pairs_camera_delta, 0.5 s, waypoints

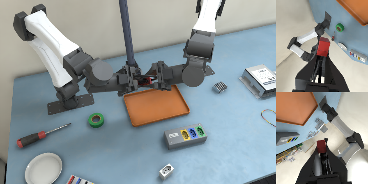R 7 -33 786, 90 -8 42, -13 -99 10, 24. L 21 -34 756, -94 14 31, 12 99 -9, 27. Camera 1554, -1 -67 -74

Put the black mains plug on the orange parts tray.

R: position x=+0 y=+1 z=+1 rotation rx=+0.0 ry=+0.0 rz=+0.1 grip=-10 | L: position x=+0 y=-3 z=+1 rotation rx=+0.2 ry=+0.3 rz=+0.0 grip=-22
